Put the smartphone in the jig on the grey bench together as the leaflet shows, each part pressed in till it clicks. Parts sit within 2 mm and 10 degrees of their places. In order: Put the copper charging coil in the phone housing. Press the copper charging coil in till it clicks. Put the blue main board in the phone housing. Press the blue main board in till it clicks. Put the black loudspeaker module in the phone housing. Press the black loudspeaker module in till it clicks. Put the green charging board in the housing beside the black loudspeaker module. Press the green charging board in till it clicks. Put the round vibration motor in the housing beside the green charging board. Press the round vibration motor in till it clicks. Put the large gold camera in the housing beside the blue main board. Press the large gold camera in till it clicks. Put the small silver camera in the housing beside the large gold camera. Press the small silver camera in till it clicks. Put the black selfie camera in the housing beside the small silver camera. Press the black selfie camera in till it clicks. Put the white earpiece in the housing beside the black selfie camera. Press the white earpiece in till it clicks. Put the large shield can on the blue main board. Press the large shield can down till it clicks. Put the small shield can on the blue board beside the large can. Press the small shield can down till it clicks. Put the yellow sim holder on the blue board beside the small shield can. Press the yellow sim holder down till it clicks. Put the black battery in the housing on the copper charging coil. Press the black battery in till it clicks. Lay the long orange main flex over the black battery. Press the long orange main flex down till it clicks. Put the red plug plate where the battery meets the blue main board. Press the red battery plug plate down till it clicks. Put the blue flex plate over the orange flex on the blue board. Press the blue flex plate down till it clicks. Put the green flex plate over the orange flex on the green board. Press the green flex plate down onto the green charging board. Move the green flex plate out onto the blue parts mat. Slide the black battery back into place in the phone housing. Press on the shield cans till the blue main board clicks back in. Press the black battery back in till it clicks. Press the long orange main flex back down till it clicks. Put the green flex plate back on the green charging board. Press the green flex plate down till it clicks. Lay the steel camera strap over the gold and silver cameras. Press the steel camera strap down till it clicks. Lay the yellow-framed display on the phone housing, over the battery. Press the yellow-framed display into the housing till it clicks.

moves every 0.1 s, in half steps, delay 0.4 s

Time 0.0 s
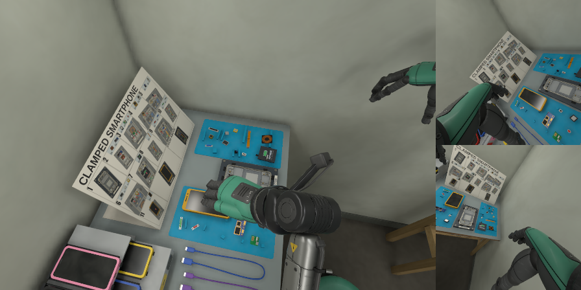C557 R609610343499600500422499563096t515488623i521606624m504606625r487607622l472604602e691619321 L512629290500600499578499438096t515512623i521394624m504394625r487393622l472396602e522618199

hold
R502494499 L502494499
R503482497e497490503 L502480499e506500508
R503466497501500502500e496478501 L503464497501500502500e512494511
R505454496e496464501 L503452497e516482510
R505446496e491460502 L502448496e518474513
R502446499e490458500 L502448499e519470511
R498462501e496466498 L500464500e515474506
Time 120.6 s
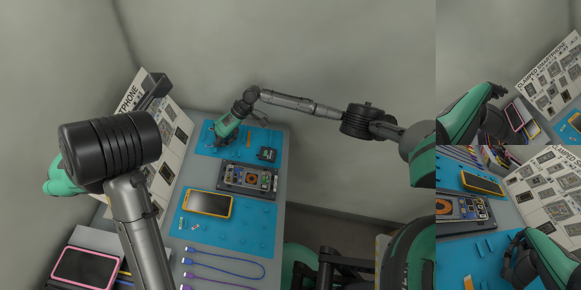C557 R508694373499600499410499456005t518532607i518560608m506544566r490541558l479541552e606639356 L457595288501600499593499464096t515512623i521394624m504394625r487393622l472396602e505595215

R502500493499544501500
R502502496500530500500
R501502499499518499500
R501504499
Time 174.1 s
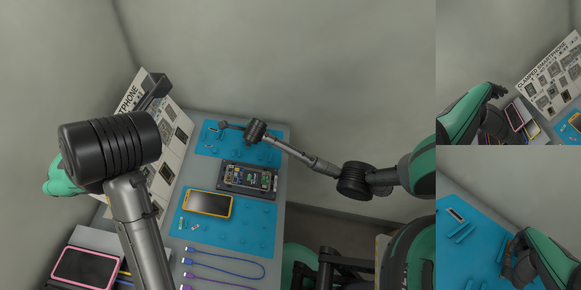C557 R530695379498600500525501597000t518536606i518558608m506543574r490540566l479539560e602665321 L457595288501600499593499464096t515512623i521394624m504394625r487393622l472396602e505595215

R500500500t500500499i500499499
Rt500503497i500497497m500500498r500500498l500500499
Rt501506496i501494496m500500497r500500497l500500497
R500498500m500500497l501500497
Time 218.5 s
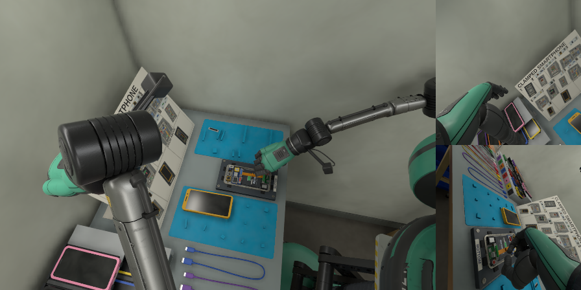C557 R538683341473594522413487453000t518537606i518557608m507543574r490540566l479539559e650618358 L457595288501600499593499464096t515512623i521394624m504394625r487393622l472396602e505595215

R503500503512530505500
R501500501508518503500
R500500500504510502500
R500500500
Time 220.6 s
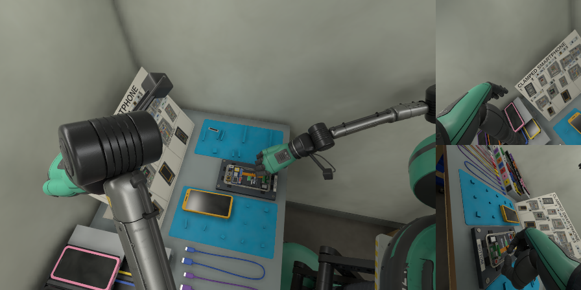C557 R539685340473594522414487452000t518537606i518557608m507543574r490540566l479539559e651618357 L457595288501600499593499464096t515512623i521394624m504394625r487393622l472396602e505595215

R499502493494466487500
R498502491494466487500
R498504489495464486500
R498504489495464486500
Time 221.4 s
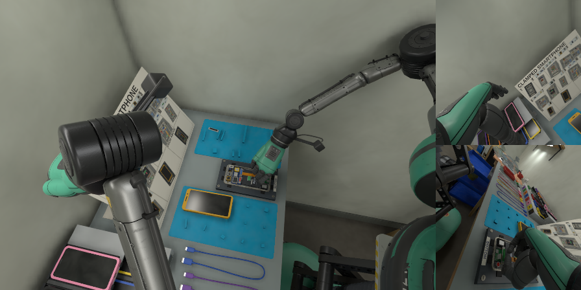C557 R538687337486599502447494416000t518537606i518557608m507543574r490540566l479539559e622592370 L457595288501600499593499464096t515512623i521394624m504394625r487393622l472396602e505595215

R499502496501482492500
R499502499500490497500
R503508500
R503514500500498500500
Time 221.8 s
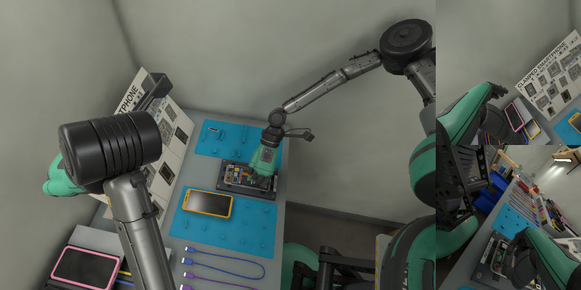C557 R538688335496600498469497405000t518537606i518557608m507543574r490540566l479539559e609590370 L457595288501600499593499464096t515512623i521394624m504394625r487393622l472396602e505595215

R500518500
R500522500
R501528499
R501532499t499500504i500499500
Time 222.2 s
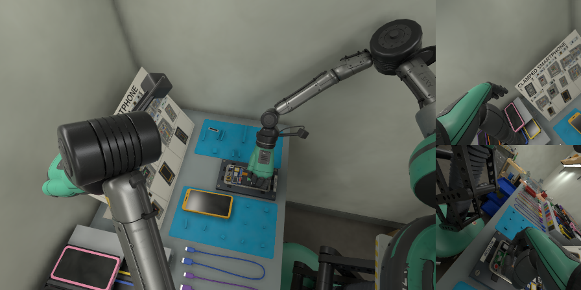C557 R538689335499600498478498403000t518537606i518557608m507543574r490540566l479539559e605590369 L457595288501600499593499464096t515512623i521394624m504394625r487393622l472396602e505595215

R501532499
R503534500
Rt499499507
hold
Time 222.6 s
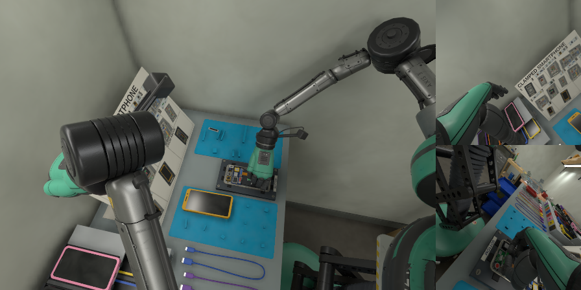C557 R538690335499600499478498402000t518537602i518558608m507543574r490540566l479539559e601588369 L458594288500600499593499464096t515512623i521394624m504394625r487393622l472396602e505595215

Rt498499508
Rt498499509
R501530499t498499510
R501512499i500498500
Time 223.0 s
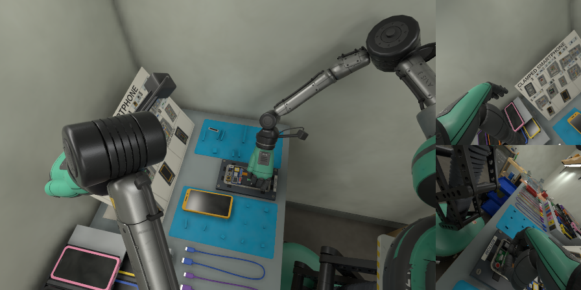C557 R538690335499600499478499402000t518537602i518558607m507543574r490540566l479539559e600586368 L458594288500600499593499464096t515512623i521394624m504394625r487393622l472396602e505595215

R501494499i500497500
R501480499t498498507
R501472499t497497504
R503474500t499498500i500501500
R503480500t501500496
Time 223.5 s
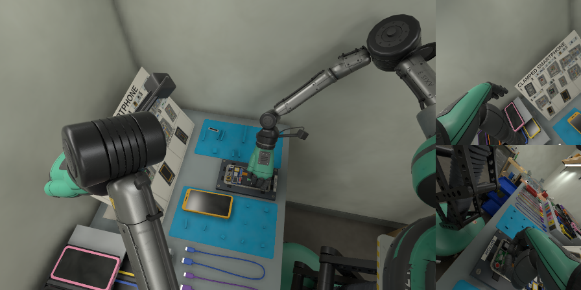C557 R538689335499600499478499402000t518538605i518558608m507543574r490540566l479539559e600586368 L458595288500600499593499464096t515512623i521394624m504394625r487393622l472396602e505595215

Rt502501495
hold
hold
hold
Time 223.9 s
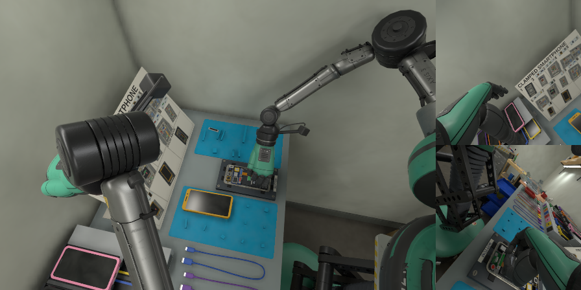C557 R538685335499600498478498402000t516536612i519556608m507543574r490540566l479539559e603584368 L457595288501600499593499464096t515512623i521394624m504394625r487393622l472396602e505595215

R500498500
hold
hold
hold
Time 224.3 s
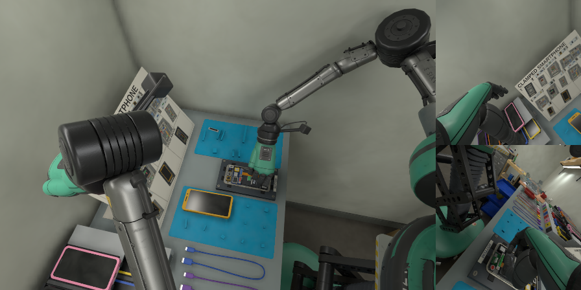C557 R538683335499600498478498402000t517537607i519557608m507543574r490540566l479539559e604584368 L457595288501600499593499464096t515512623i521394624m504394625r487393622l472396602e505595215

R491514508500502500500t500495500i499505500
R484524515497502500500
R484524515496502501500
R488516511t500499500
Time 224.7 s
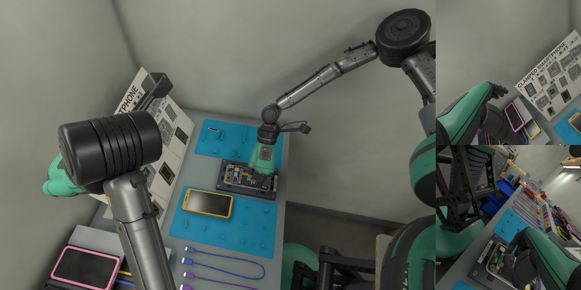C557 R538683335499600498478498402000t517537607i519557608m507543574r490540566l479539559e604583368 L457595288501600499593499464096t515512623i521394624m504394625r487393622l472396602e505595215

R496516504e487506498
R500518500e487504498
R501516499
R499512499
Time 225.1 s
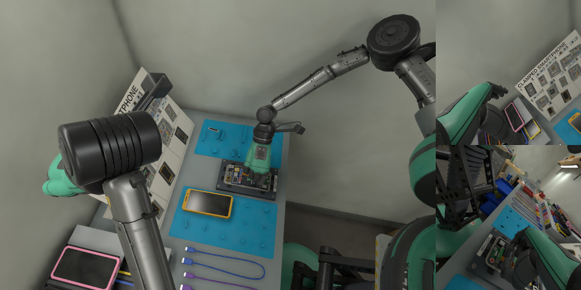C557 R535687338499600496477496403006t517532607i518562608m507543574r490540566l479539559e601586368 L457595288501600499593499464096t515512623i521394624m504394625r487393622l472396602e505595215

R497508497
R500506494
R499506493
R499506490
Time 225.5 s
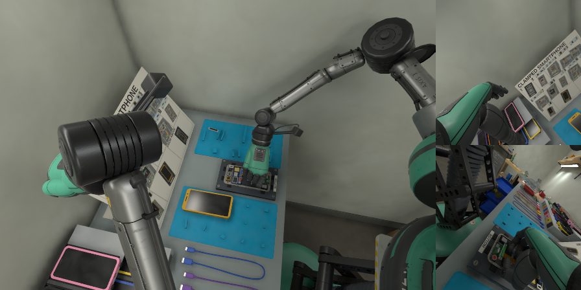C557 R535691338499600497477496403005t517532606i518562608m507543574r490540566l479539559e598588368 L457595288501600499593499464096t515512623i521394624m504394625r487393622l472396602e505595215

R499506490
hold
R501506492
hold
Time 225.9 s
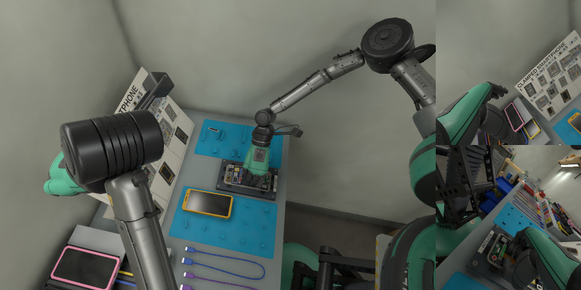C557 R535691338499600497477497403005t518532606i518561607m507543574r490540566l479539559e598588368 L458595288501600499593499464096t515512623i521394624m504394625r487393622l472396602e505595215

R502500496
R501492499t499501500
R500484500t499501500
R501474499
R511470498504500499500
R519472497507500499500e517470498
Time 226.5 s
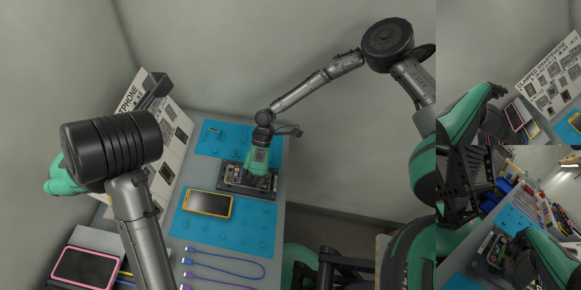C557 R535690337499600497477497403006t518532607i518562608m507543574r490540566l479539559e598588368 L457595288501600499593499464096t515512623i521394624m504394625r487393622l472396602e505595215

R514482498
hold
hold
Rt501500500
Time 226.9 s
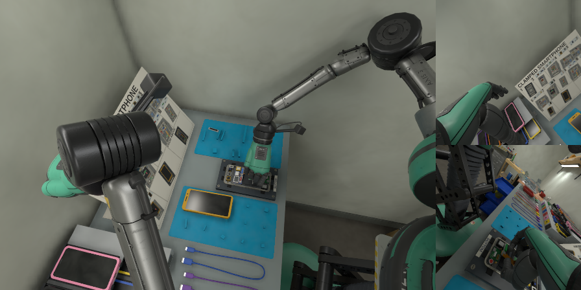C557 R536686337499600498477498403005t517532607i518562608m507543574r490540566l479539559e601585368 L457595288501600499593499464096t515512623i521394624m504394625r487393622l472396602e505595215

R500498500
hold
hold
hold
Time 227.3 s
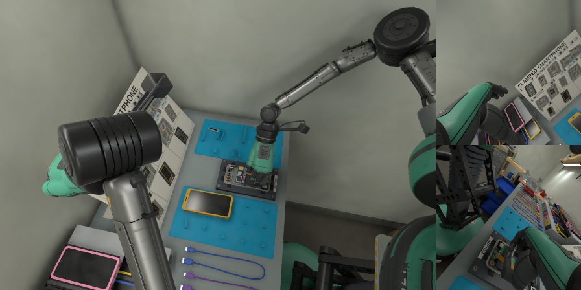C557 R537684337499600500477499403005t517532607i518562608m507543574r490540566l479539559e602582368 L457595288501600499593499464096t515512623i521394624m504394625r487393622l472396602e505595215

R500464500
R501430501
R501432501501500499500
R501456499
R500480500
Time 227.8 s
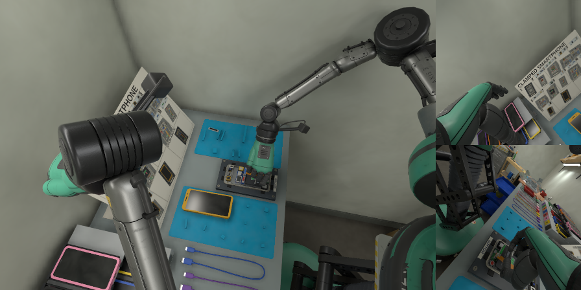C557 R537684337499600500477499403005t518532607i518562608m507543574r490540566l479539559e602582368 L457595288501600499593499464096t515512623i521394624m504394625r487393622l472396602e505595215

hold
R500500500
hold
hold
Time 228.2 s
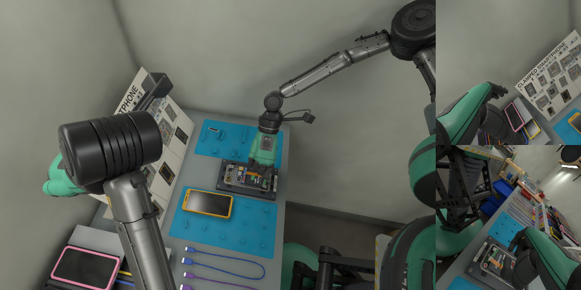C557 R537672337499600500477500403005t518532607i518562608m507543574r490540566l479539559e608578368 L458595288501600499593499464096t515512623i521394624m504394625r487393622l472396602e505595215

hold
hold
R504498504500502500500
R509498510501506499500
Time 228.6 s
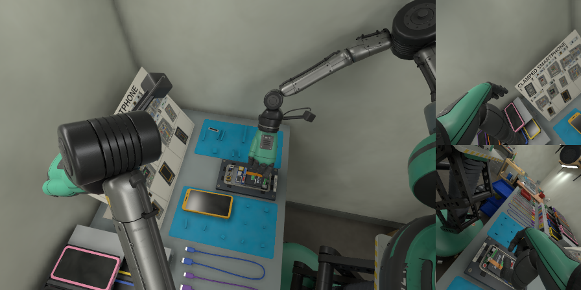C557 R537671337500600500477500403005t518532607i518562608m507543574r490540566l479539559e609578368 L457595288501600499593499464096t515512623i521394624m504394625r487393622l472396602e505595215

R519498515502508496500e528510505
R524500521503510495500e541520507
R530502525505514493500e552530507
R532504528509520492500e561538505
